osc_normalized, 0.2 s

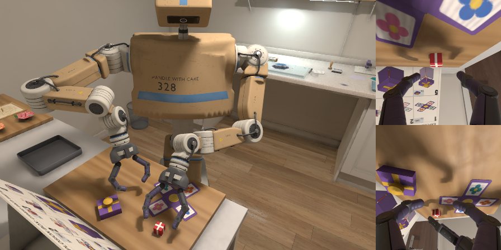R 383 -167 948, 39 27 -88, -58 82 0, 54, tips 0 -35 134, 0 35 135. L 511 -72 944, 72 -32 -62, 41 91 0, 75, tips 0 46 146, 0 -45 147. Base. Camera 969 -17 1530, -86 4 -51, 3 100 1

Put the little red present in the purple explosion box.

[0.000, 0.000, 0.000, 0.000, 0.000, 0.000, 0.14, 0.000, 0.000, 0.000, 0.000, 0.000, 0.000, -0.007, -0.011, -0.087, 0.000, 0.000, 0.000, 0.18, 0.000, -0.045, 0.000, 0.000, 0.045, 0.000, 0.000, 0.000, 0.000]
